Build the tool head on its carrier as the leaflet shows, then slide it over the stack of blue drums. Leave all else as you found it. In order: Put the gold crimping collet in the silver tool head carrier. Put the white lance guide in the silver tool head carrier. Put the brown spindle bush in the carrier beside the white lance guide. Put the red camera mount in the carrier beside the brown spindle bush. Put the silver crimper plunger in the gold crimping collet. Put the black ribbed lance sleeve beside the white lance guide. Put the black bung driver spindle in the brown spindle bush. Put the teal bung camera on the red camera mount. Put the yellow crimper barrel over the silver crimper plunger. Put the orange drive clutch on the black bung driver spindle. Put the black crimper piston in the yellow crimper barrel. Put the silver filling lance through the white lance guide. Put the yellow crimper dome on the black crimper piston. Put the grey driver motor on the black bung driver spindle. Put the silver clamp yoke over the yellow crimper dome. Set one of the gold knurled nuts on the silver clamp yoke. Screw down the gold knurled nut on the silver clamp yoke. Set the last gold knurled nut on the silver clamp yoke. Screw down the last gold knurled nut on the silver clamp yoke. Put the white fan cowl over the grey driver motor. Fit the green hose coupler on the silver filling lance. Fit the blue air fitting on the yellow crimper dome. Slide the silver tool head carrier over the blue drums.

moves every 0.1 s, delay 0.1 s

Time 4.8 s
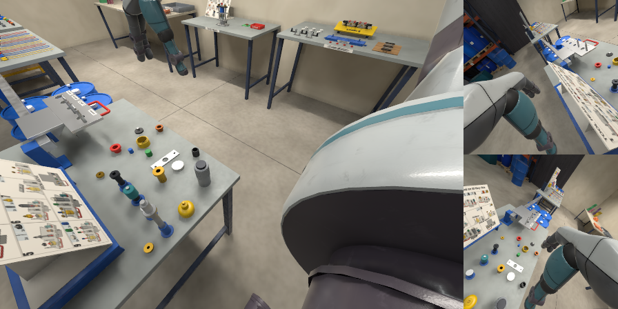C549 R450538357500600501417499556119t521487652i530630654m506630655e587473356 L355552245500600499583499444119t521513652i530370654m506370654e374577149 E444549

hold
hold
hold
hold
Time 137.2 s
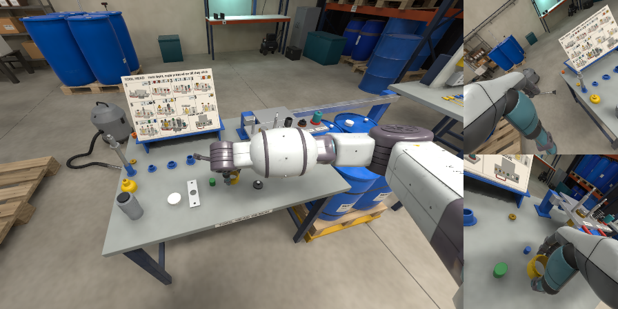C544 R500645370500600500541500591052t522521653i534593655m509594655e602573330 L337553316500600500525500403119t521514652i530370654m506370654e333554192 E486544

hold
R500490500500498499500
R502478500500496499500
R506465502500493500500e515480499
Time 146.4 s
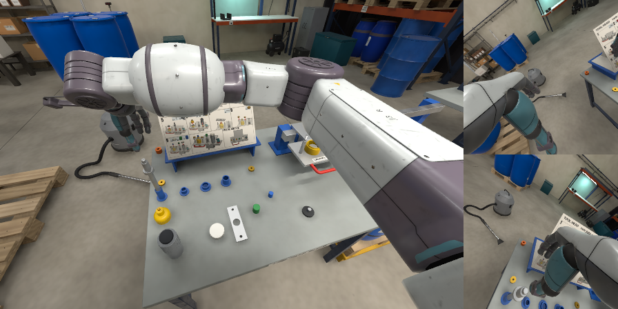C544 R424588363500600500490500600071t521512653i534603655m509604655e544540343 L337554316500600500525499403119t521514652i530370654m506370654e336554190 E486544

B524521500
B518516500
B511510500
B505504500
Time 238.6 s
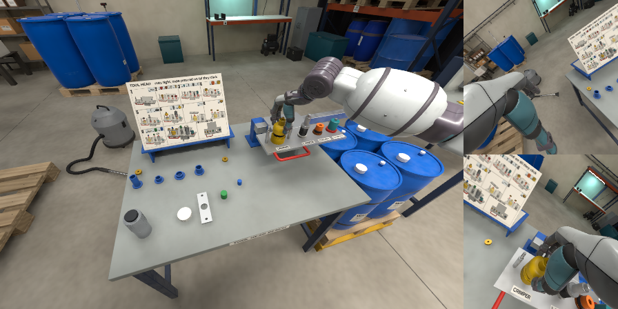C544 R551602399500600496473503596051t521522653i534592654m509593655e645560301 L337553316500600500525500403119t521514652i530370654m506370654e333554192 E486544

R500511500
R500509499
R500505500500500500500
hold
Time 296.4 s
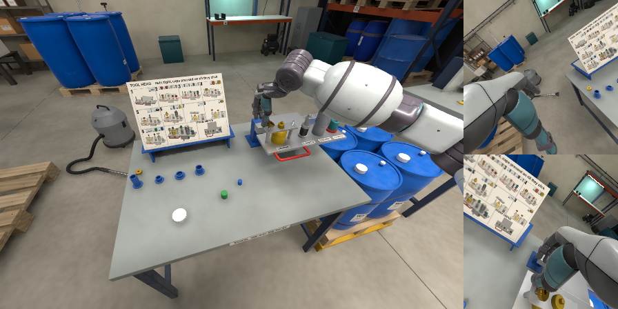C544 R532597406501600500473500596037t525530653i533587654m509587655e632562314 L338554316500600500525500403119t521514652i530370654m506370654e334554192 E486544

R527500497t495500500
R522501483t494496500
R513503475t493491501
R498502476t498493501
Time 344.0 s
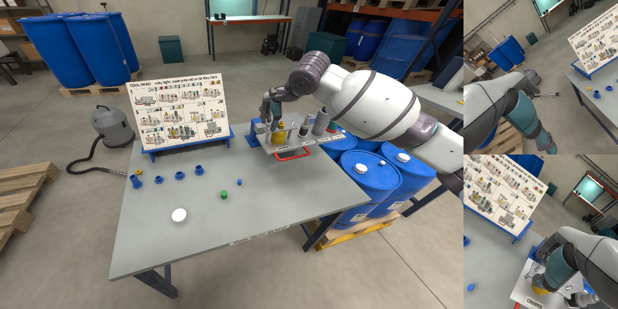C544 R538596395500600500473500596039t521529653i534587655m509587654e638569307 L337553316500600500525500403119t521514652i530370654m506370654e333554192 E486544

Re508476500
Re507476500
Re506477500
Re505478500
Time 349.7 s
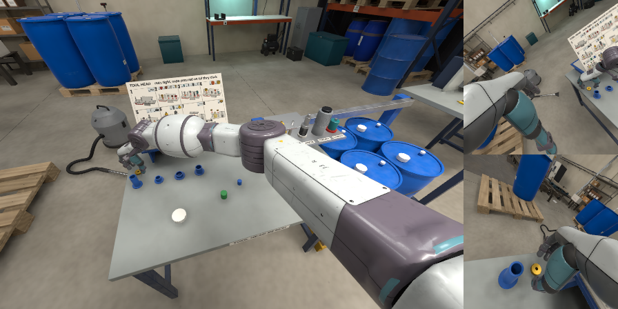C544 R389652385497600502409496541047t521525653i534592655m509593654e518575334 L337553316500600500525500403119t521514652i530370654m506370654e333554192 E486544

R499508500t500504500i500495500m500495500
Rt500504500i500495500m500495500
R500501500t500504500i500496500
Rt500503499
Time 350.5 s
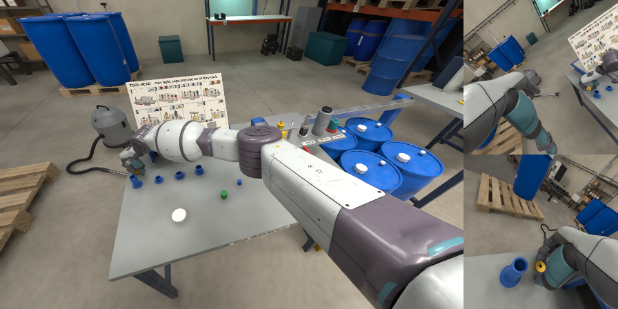C544 R389656385497600502409496541027t522535653i533582654m509582654e518577333 L337553316500600500525500403119t521514652i530370654m506370654e333554192 E486544

R500501500
hold
Rt500497500
hold
Rt500503500i500497500m500497500
Ri500495500m500496500
Rt500504500m500496500
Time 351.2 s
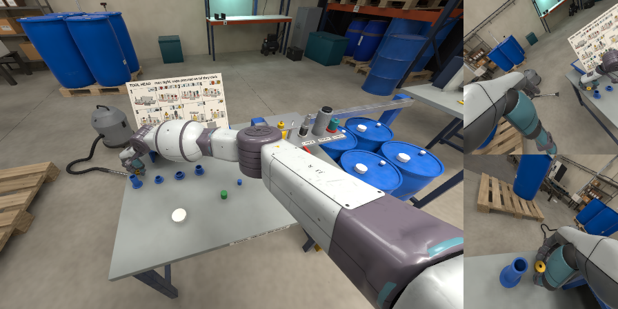C544 R389656385497600502409496541029t521533653i534583654m509583654e518577333 L337553316500600500525500403119t521514652i530370654m506370654e333554192 E486544

Rt500504500i500495500m500496500
Rt500499500i500501500m500495500
Rt500503499i500499499m500500499
Rt501507498i499497499m500499499
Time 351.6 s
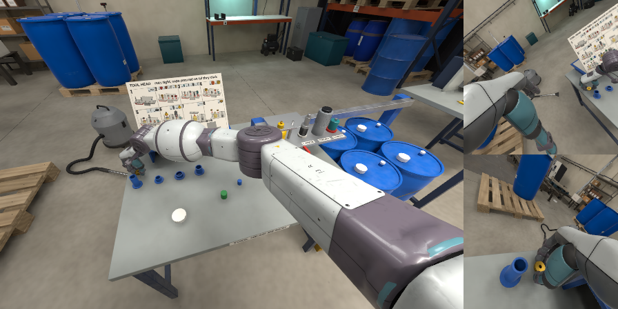C544 R389655385497600502409496541024t521535653i534579655m509578655e518577334 L337553316500600500525500403119t521514652i530370654m506370654e333554192 E486544

Rt501512497i499494499m500497498
hold
Rm500495498
R500497500i499494498
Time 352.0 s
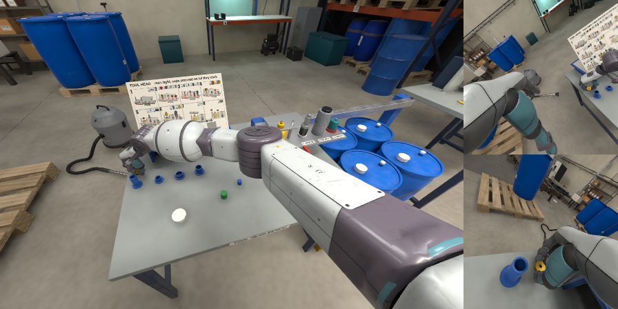C544 R389656385497600502409496541022t521537653i533579655m509578654e518577333 L337553316500600500525500403119t521514652i530370654m506370654e333554192 E486544

R500490500t501511498e503492503
R500482500e504488505
R500477500e505488505
R500481500e504490504
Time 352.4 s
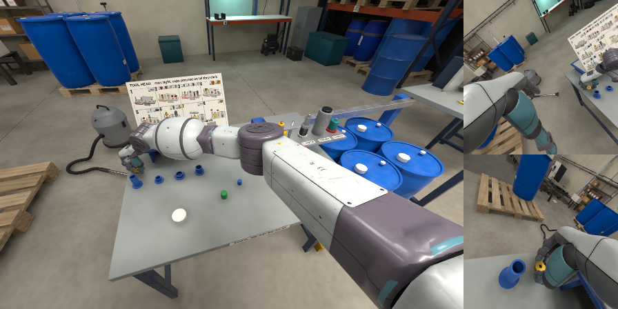C544 R389652385497600502409496542021t521537653i533578654m509578654e519574335 L337553316500600500525500403119t521514652i530370654m506370654e333554192 E486544

R500490501e502494502
Re501498500
hold
hold
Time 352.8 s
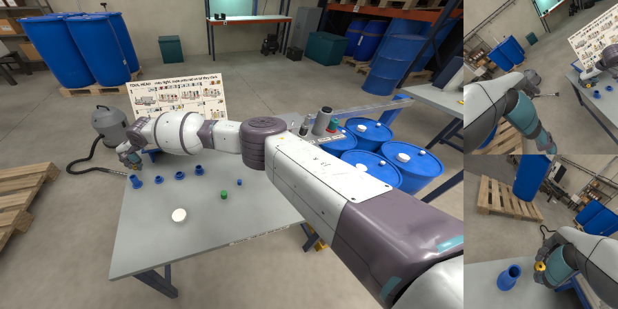C544 R389647385497600502409496541021t521537653i533578654m509578654e520572336 L337553316500600500525500403119t521514652i530370654m506370654e333554192 E486544

hold
hold
R500499500
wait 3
R507494498500501500500
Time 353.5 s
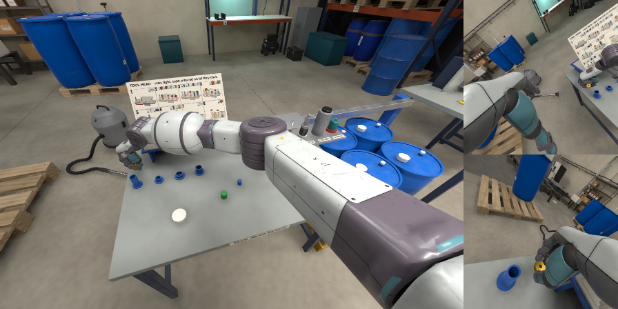C544 R389647385497600502409496541021t521537653i533578654m509578654e520572336 L337554316500600500525500403119t521514652i530370654m506370654e333554192 E486544

R516488497500503500500
R528481496500505501500
R537477493500506500500e545485514
R543474493499507500500e549483513
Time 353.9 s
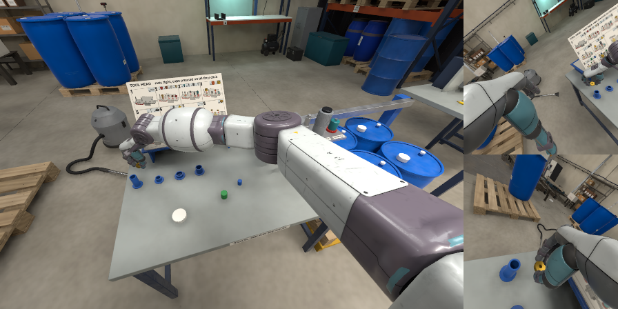C544 R399639383496600503412495547021t521537653i533578654m509578654e534567340 L337554316500600500524500403119t521514652i530370654m506370654e333554192 E486544

R545473492499508500500e550484510
R546474492499508499500e549486507
R546474492499508499500e547485505
R547474493499508499500e546485502
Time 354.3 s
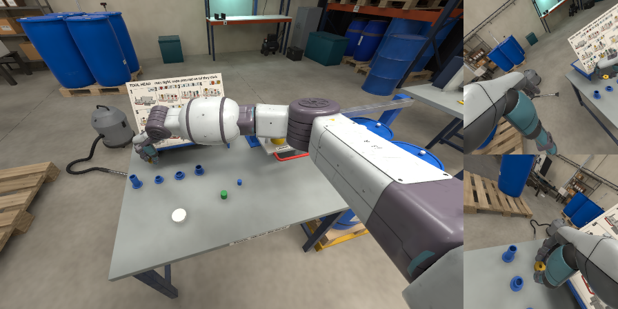C544 R416629380496600503418495556021t521537653i533578654m509578654e550562343 L337553316500600500524500403119t521514652i530370654m506370654e333554192 E486544

R547475493499508499500e545486500
R547475495499508499500e544486498
R548477497499508499500e544487496
R549477499499508499500e544486494
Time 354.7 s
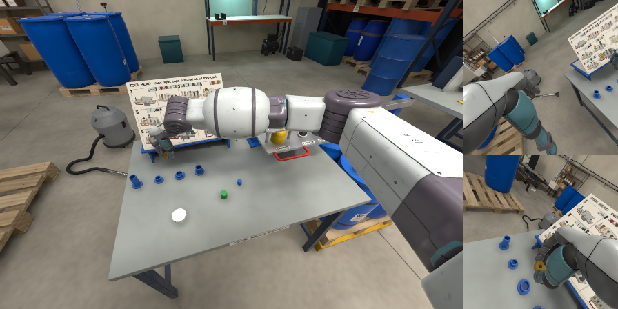C544 R436619378496600504425495566021t521537653i533578654m509578654e570557343 L337553316500600500524500403119t521514652i530370654m506370654e333554192 E486544

R549479500499508499500e543487492
R549479502499508499500e543488490
R550480504499508499500t503511497m499496499e541486489
R550481505499508499500e541488487
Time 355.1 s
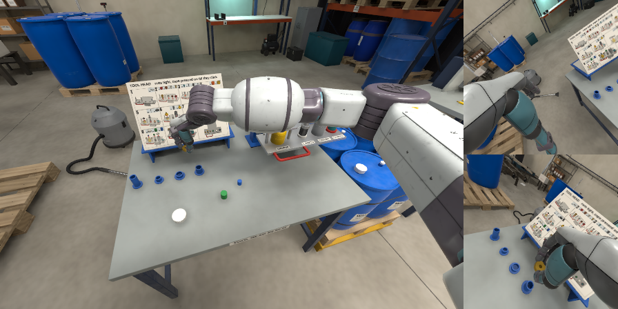C544 R457610378496600504434495575021t521537653i533578654m509578654e589552340 L337554316500600500524500403119t521514652i530370654m506370654e333554191 E486544

R550481506499508499500e540489485
R550482508499508499500e538489484
R551484509499509499500e539489482
R551485510499509500500e538490480
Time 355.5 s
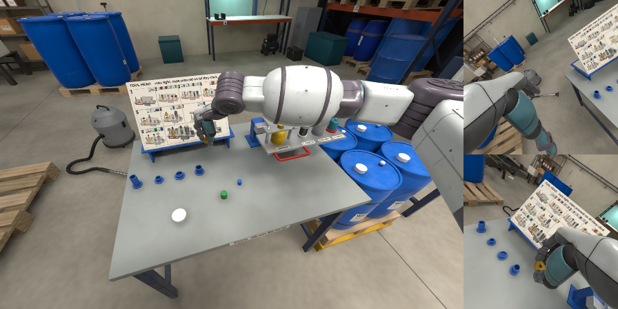C544 R479602381497600504443495582021t522537653i533579654m508578654e607547333 L337553316500600500525500403119t521514652i530370654m506370654e333553192 E486544

R550484512500508500500e534489480
R550486512500508499500
R550487513499508499500
R549486513499508499500t500510498
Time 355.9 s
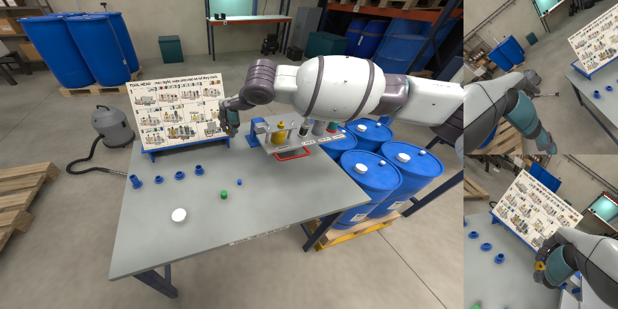C544 R501595385497600504454495589021t522537653i533579654m508578654e623543324 L337553316500600500524500403119t521514652i530370654m506370654e333554192 E486544

R550487513500508499500e529492477
R550488513500508500500e528492476
R550489513500508500500e526494476
R546492511500508499500e523496478
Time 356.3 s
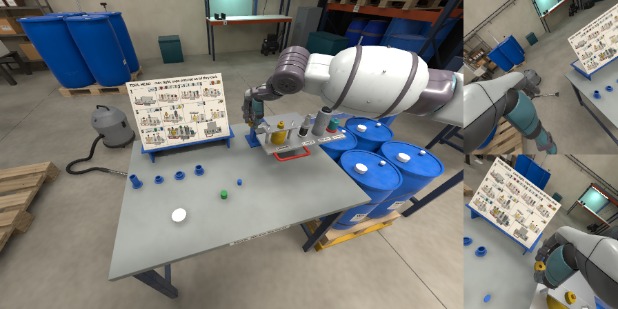C544 R523590391498600504465496594021t521537653i533579654m508578654e636541314 L337553316500600500524500403119t521514652i530370654m506370654e333554192 E486544

R539494510500507499500e518497482
R526499507
R514504504500502500500
R505504502
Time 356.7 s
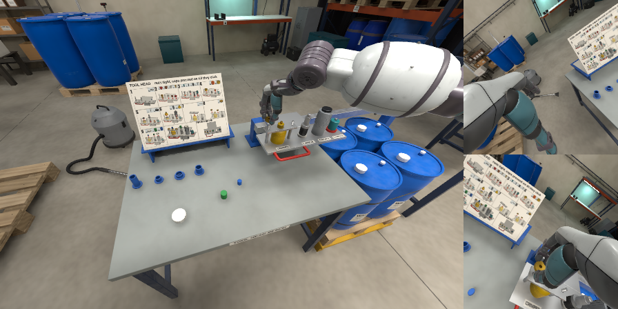C544 R538589395498600504473496596021t521537653i533579654m508578654e644540305 L337553316500600500525500403119t521514652i530370654m506370654e333554192 E486544

R501501501
hold
hold
hold
R500506500501500499500
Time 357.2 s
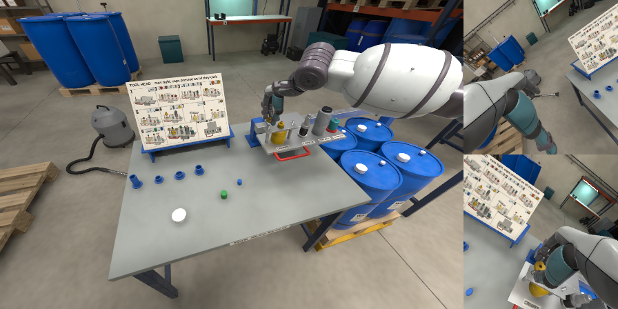C544 R538589395498600504473496596021t521537653i533579654m508578654e644540305 L337553316500600500525500403119t521514652i530370654m506370654e333554192 E486544

R499511500
R499511500
R500508500
hold
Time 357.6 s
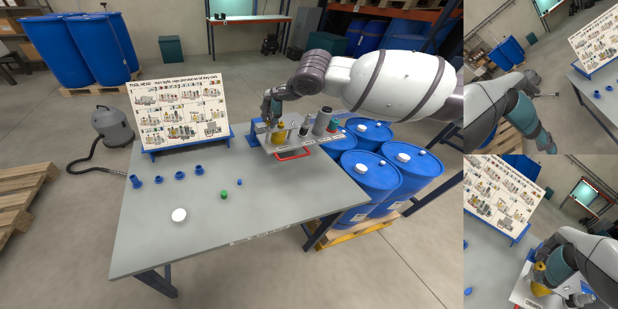C544 R538593395499600505473495596021t521537653i533579654m508578654e644541305 L337553316500600500525500403119t521514652i530370654m506370654e333554192 E486544

R500503500
hold
hold
R500503500
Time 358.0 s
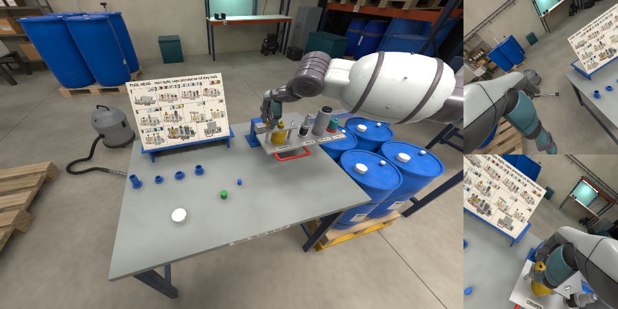C544 R538594395499600505473495596021t521537653i533578654m508578654e644542305 L337553316500600500525500403119t521514652i530370654m506370654e333554192 E486544

R500506500
R500507500
R500506500
hold
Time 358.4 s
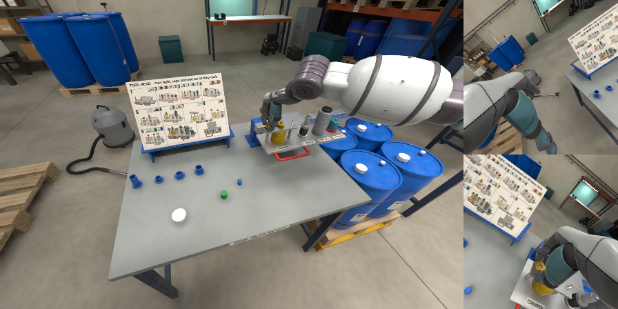C544 R538596395499600505473495596021t521537653i533578654m508578654e644542305 L337553316500600500525500403119t521514652i530370654m506370654e333554192 E486544

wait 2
R500502501t501508498i500496499m500497499
Rt500503500i500499500m500499500
Rt500499500i500501500m500501500
hold
Ri500501500m500501500
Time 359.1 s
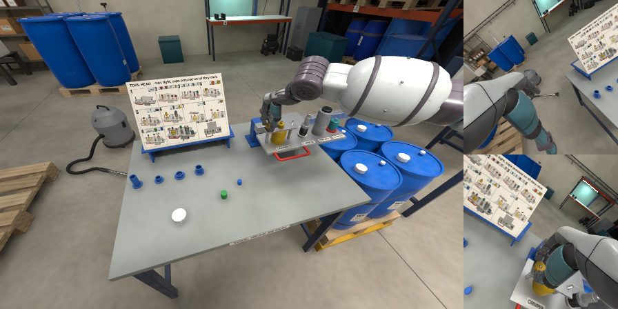C544 R538596395499600505473495596024t521535654i534579654m508579654e644543306 L337553316500600500525500403119t521514652i530370654m506370654e333554192 E486544

R500501500t500499500i500501500m500501500
Rt500498500i500503500m500503500
Rt500493500i500507500m500507500
hold
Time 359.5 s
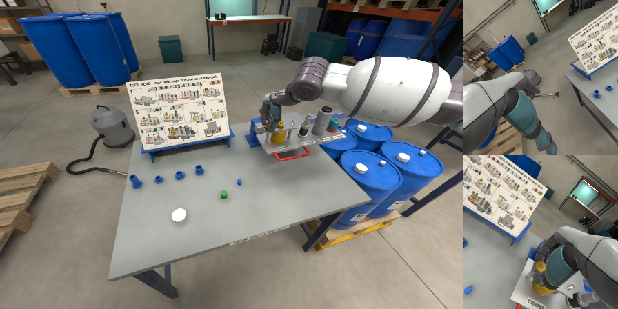C544 R538597395499600505473495596028t521533654i534582654m508581654e644543305 L337553316500600500525500403119t521514652i530370654m506370654e333554192 E486544

Rt501496499
Rt501499500m501502500
hold
R500500501
R498500505497500500500
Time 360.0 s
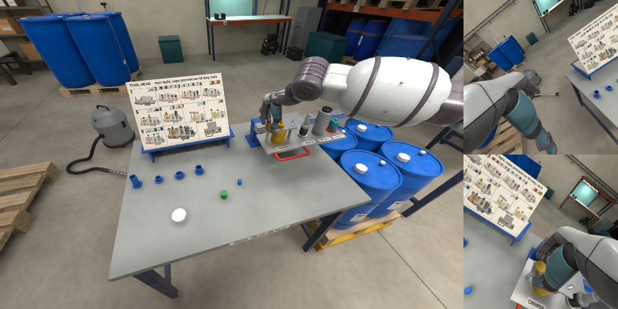C544 R538597395499600505473495596039t521528653i534587654m509587654e644543305 L337553316500600500525500403119t521514652i530370654m506370654e333554192 E486544

R495500510495500499500
R487500510496500499500
R481500509e484497516
R482500514t501505499e485497515
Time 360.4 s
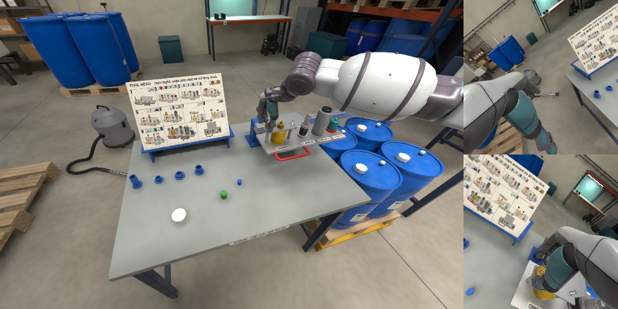C544 R533597398500600499473501596044t521523654i534587654m509587654e638542311 L337553316500600500525500403119t521514652i530370654m506370654e333554192 E486544

R489500521t501508499
R502501525t499509498
R514499523
R524500510t496503499
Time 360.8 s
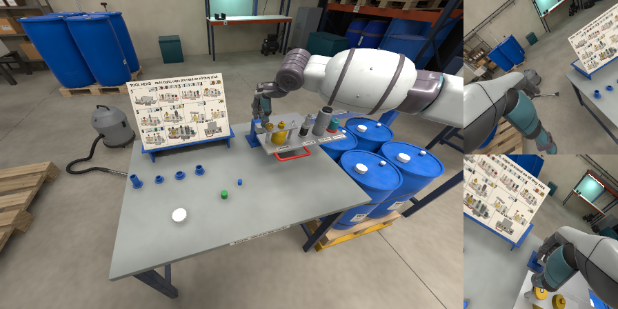C544 R533597407500600499473501596035t523532652i534587654m509587654e635542315 L337554316500600500525500403119t521514652i530370654m506370654e333554191 E486544

R526500495t498500500
R519500483t498497501
R508500477t499494501
R495501477t501492502e508497492
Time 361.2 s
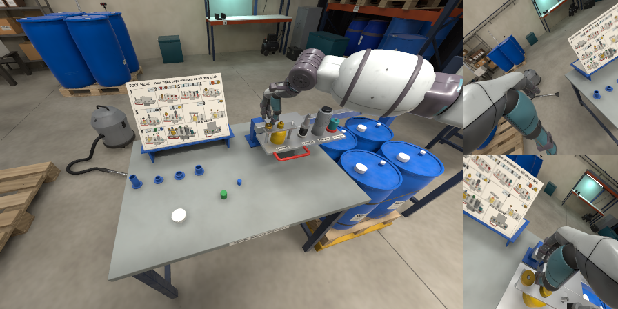C544 R540597404500600500473500596031t519535652i534587654m509587654e639542310 L337553316500600500524500403119t521514652i530370654m506370654e333554192 E486544

R485501481t503492502
R477500491t505495501
R475500501t507499501
R480500514t506503500
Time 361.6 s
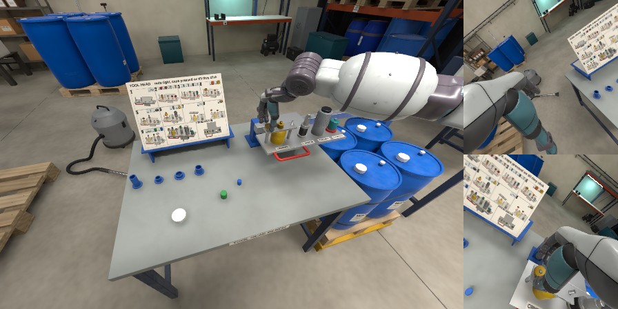C544 R533597398500600500473500596045t520522654i534587654m509587654e639542311 L337553316500600500525500403119t521514652i530370654m506370654e333554192 E486544

R488501522t504506500
R502501524t501507499
R514500521t499506499e500498500
R523500509t496504499e510497491
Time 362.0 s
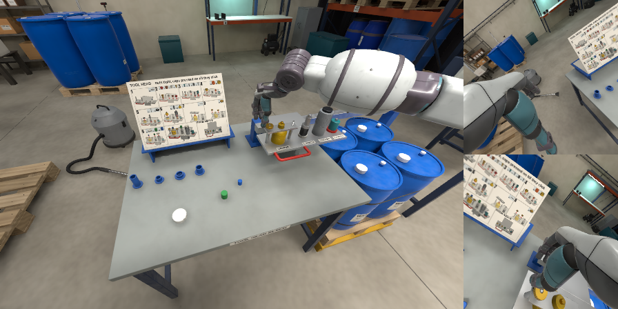C544 R532597406500600499473501596039t527528654i534587654m509587654e635543315 L337554316500600500525500403119t521514652i530370654m506370654e333554191 E486544

R526500496t494501499e516498485
R520501483t494498500e520500481
R509501476t495493501e516500484
R496501475500499500500t498490502e509500491
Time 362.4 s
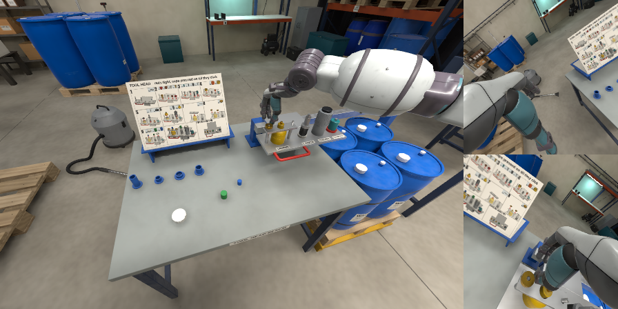C544 R540597403500600500473500596031t518536652i534587654m509587654e641542309 L337553316500600500524500403119t521514652i530370654m506370654e333554192 E486544

R485501480t501490502
R477501490t505493501
R475500502t506498501
R480500514t506502500
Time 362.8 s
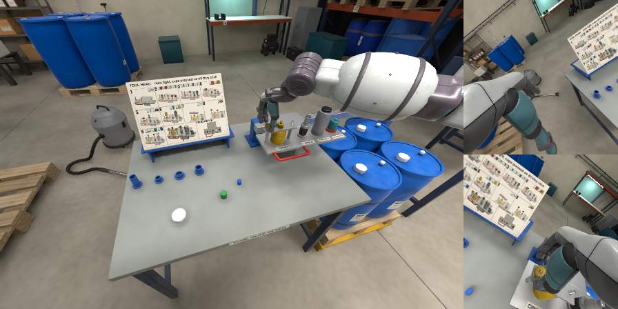C544 R534597398500600500473500596045t518522654i534587654m509587654e640542310 L337553316500600500525500403119t521514652i530370654m506370654e333554192 E486544

R489501521t504506500
R502501524t501508499
R514500521t499507499e500497500
R523499509t495505499
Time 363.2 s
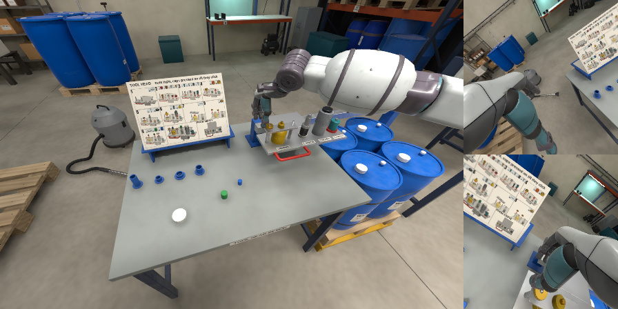C544 R532597406500600499473501596040t527527654i534587654m509587654e635543315 L337554316500600500525500403119t521514652i530370654m506370654e333554192 E486544

R526499496t494502500
R520501483t495498500
R510502476t496494501
R496502475t498491501
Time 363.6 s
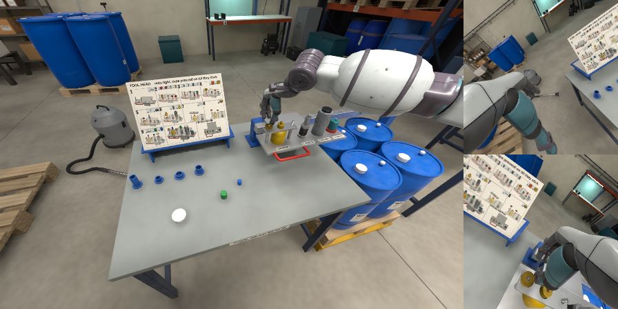C544 R540597403500600500473500596032t518535652i534587654m509587654e641542309 L337554316500600500524500403119t521514652i530370654m506370654e333554191 E486544

R485501480t501491502
R477500490t504494501
R475500501t506498501e485499515
R480500513t507503500e484497516
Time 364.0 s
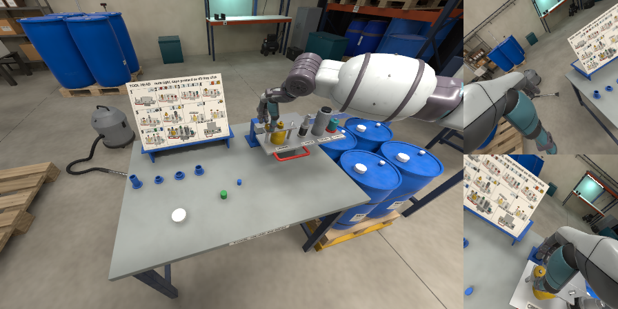C544 R534597398500600500473500596045t517522654i534587654m509587654e640543310 L337553316500600500525500403119t521514652i530370654m506370654e333554192 E486544

R488500521t505507500
R502500524t502509499
R513500522t499510499
R523500510t496506499
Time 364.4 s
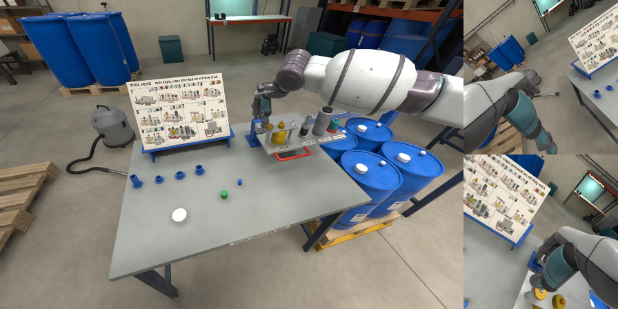C544 R533597407500600499473501596038t526529653i534587654m509587654e635542315 L337554316500600500525500403119t521514652i530370654m506370654e333554192 E486544

R526500496
R520500483t496499500
R509501476t497496500
R495501475t499492501e508497492
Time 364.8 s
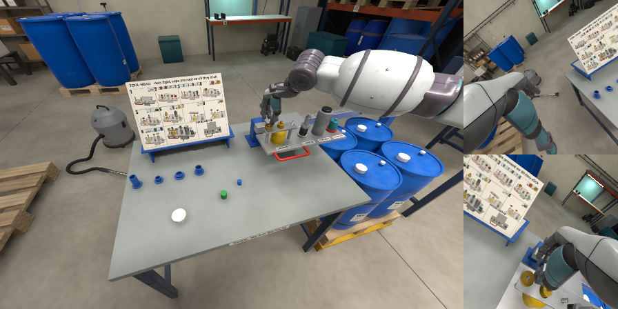C544 R540597404500600500473500596030t520537652i534587654m509587654e639543310 L337553316500600500524500403119t521514652i530370654m506370654e333554192 E486544

R485500480t502491501
R477500490t505493502
R474500501t507498501
R478500513t506503501
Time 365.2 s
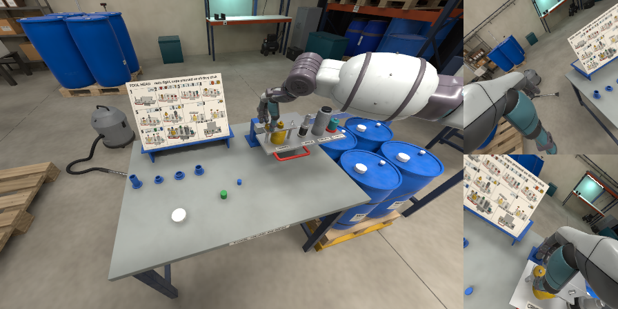C544 R535597398500600500473500596044t518522654i534587654m509587654e641542309 L337553316500600500525500403119t521514652i530370654m506370654e333554192 E486544

R487500523t504506500
R502501526t501507499
R514500522t499505499e499498501
R524500509t498503499e510497491
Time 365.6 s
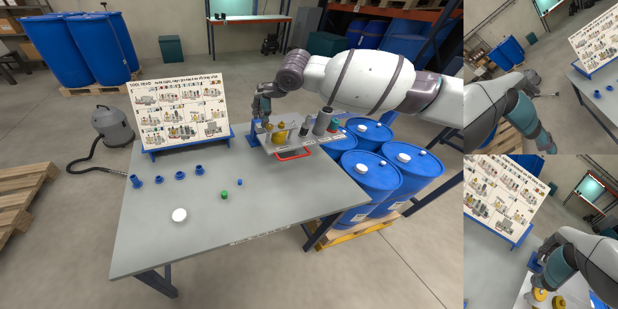C544 R532597407500600499473501596038t525529654i534587654m509587654e635543315 L337554316500600500525500403119t521514652i530370654m506370654e333554191 E486544

R527499495t497501500e518498483
R520500482t497498500e521499480
R509500474t497495501
R495501474t500494501
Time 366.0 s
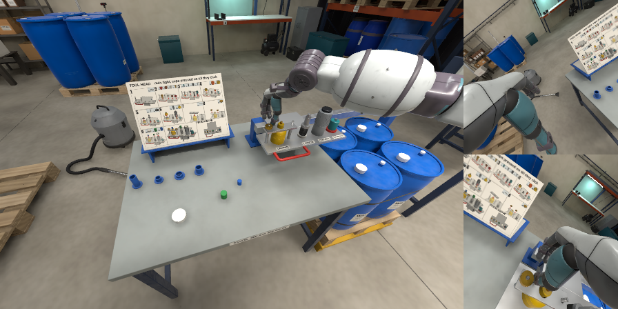C544 R541597402500600500473500596034t519532653i534587654m509587654e641542308 L337553316500600500524500403119t521514652i530370654m506370654e333554192 E486544

R485500479t502494501
R487500488
Rt504500500
hold
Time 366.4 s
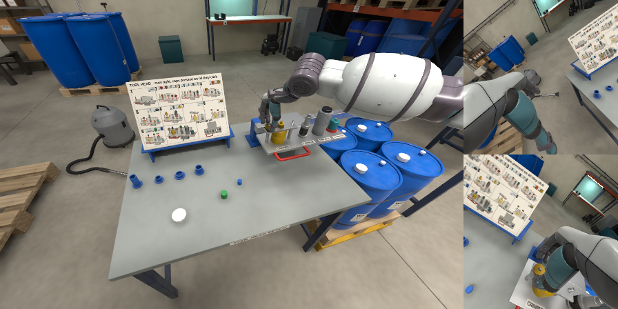C544 R537597397500600500473500596041t521526654i534587654m509587654e642542308 L337553316500600500525500403119t521514652i530370654m506370654e333554192 E486544

Rt502502500
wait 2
Rt500502499
Rt499503499
R494500502
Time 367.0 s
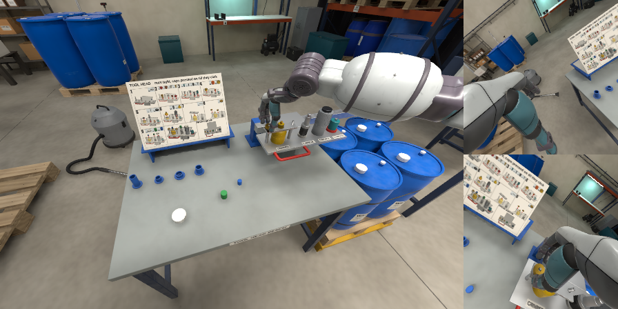C544 R537597397500600500473500596040t523527654i534587654m509587654e642542308 L337553316500600500525500403119t521514652i530370654m506370654e333554192 E486544

R484500504t499503500
R479500511t500504500
R483501520
R495501526t499506499e487498512
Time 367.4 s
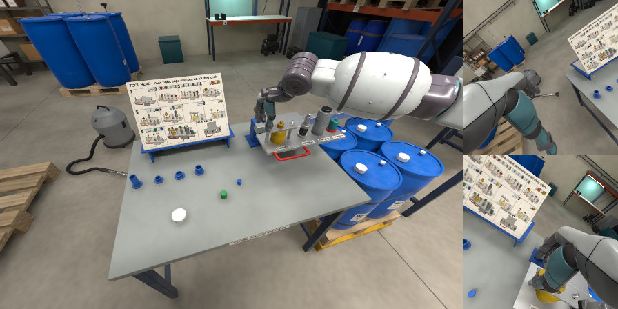C544 R532597399500600500473500596041t522526654i534587654m509587654e638543312 L337553316500600500525500403119t521514652i530370654m506370654e333554192 E486544

R509501527t498505499e494498505
R521499517e504498496
R527500502t500499500e514499487
R524500488t500497500
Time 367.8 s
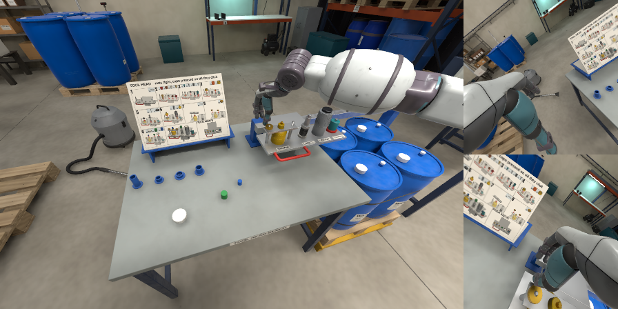C544 R535598408500600499473501596035t521532653i534587654m509587654e637542313 L337554316500600500525500403119t521514652i530370654m506370654e333554191 E486544

R514500478
R502500475t501495501
R490500477t502494501
R479500485t504495501
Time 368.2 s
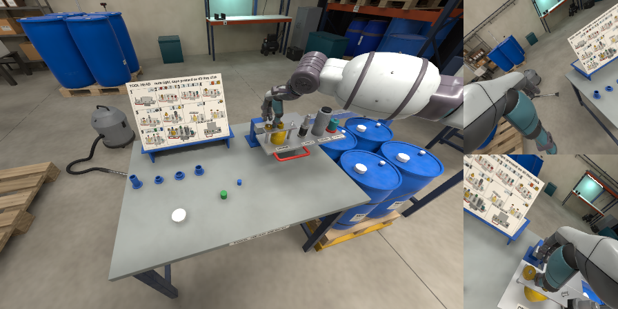C544 R540598400500600500473500596037t518529653i534587654m509587654e642543308 L337554316500600500525500403119t521514652i530370654m506370654e333554192 E486544

R474500496
R476500509t504501501e482498518
R483500520t502503500e483497517
R495499525t501504500
